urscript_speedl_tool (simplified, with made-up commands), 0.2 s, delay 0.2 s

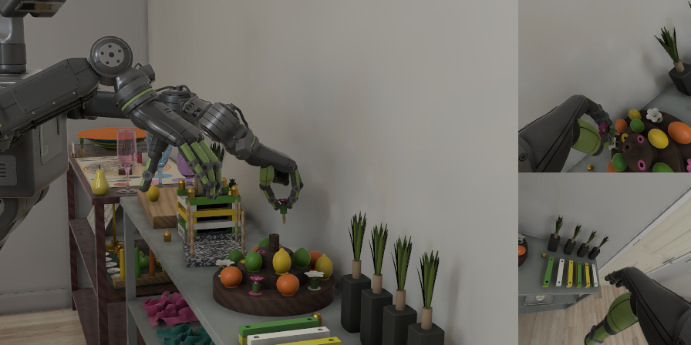R -123 262 1204, 0 100 0, 97 0 -24, 96, tips 15 -12 123, 21 106 124, 4 106 125, -13 107 122, -28 104 102. L 53 378 1591, 14 98 17, -95 18 -25, 10, tips 15 -33 124, 23 -57 125, 6 -60 125, -10 -43 56, -22 -42 51. Base. Camera 580, 0 19 98, 100 -1 0

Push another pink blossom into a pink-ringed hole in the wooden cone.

right: speedl(in_tool([0.002, 0.000, -0.001, 0.00, 0.00, 0.00]), a=5)
right: rq_move(0)
right: set_thumb([0.000, 0.000, 0.000])
right: set_index([0.000, 0.000, 0.000])
right: set_middle([0.000, 0.000, 0.000])
right: set_ring([0.000, 0.000, 0.000])
right: set_little([0.000, 0.000, 0.000])
left: speedl(in_tool([0.013, 0.011, 0.058, 0.00, 0.00, 0.00]), a=5)
left: rq_move(255)
left: set_thumb([-0.007, 0.022, 0.008])
left: set_index([0.005, -0.014, 0.004])
left: set_middle([0.001, -0.014, 0.004])
left: set_ring([0.000, 0.000, 0.000])
left: set_little([0.000, 0.000, 0.000])
set_base([0.000, 0.000, 0.00])
